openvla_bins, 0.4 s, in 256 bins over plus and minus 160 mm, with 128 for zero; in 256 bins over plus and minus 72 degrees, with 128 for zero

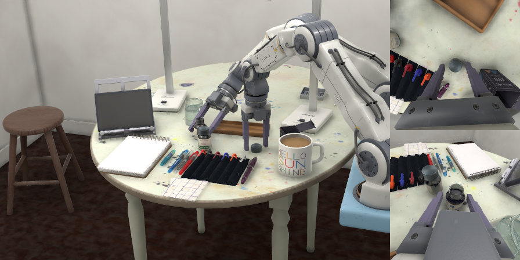R 16 3 1939, -55 79 -26, -70 -28 66, 60. L 187 45 1847, 5 90 43, 95 -17 25, 52. Camera 873, -5 -90 -43

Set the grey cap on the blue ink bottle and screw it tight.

128 128 128 128 128 128 64 128 128 128 128 128 128 38
